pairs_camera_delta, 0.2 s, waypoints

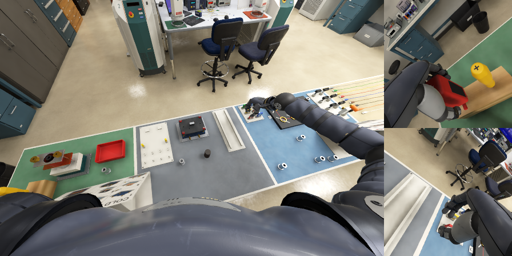R 334 -89 737, 0 52 86, -25 -83 50, 25, tips 15 27 125, 24 67 126, 6 66 125, -10 40 66, -22 39 60. L -726 312 463, 0 53 85, 98 -16 10, 60, tips 15 -10 124, 21 -84 125, 4 -84 126, -13 -85 122, -27 -87 109. Base. Head 0 59. Camera 734, 0 -52 -85

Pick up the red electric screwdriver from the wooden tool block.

R: position x=+0 y=+0 z=+0 grip=+1 thumb thumb_x=+0 thumb_y=+0 thumb_z=+0 middle middle_x=+0 middle_y=+0 middle_z=+0 ring ring_x=+0 ring_y=+0 ring_z=+0 little little_x=+0 little_y=+0 little_z=+0 | L: position x=+0 y=+4 z=+5 rotation rx=+0.1 ry=-0.1 rz=+0.0 grip=+1 thumb thumb_x=+0 thumb_y=+1 thumb_z=+0 index index_x=+0 index_y=+0 index_z=+0 middle middle_x=+0 middle_y=+0 middle_z=+0 ring ring_x=+0 ring_y=+0 ring_z=+0 little little_x=+0 little_y=+0 little_z=+0 | base forward=+0 left=+0 turn_left=+0.0
